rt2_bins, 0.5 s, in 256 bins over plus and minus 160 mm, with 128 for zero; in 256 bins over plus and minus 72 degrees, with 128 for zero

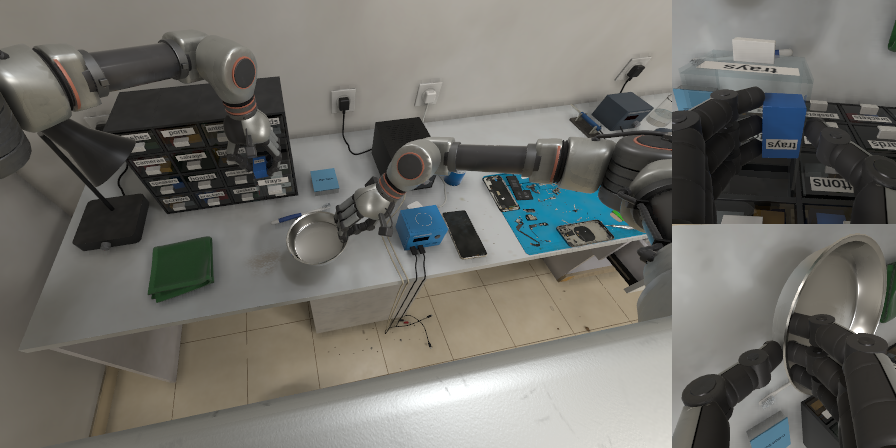R 498 -110 128, 0 54 -84, 0 84 54, 0, tips 0 -9 144, 23 9 146, 0 6 146, -23 11 147. L 656 73 225, 5 0 -100, -1 100 0, 30, tips 0 25 145, 23 -23 147, 0 -23 147, -23 -23 146. Camera 121 -13 707, 57 -10 -82, -18 -98 0

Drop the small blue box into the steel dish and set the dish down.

0 128 128 128 128 128 128 255 128 126 129 128 128 128 128 129 129 128 128 128 124 128 155 128 128 128 202 128 128 128 128 128 128 128 128 128 128 128 128
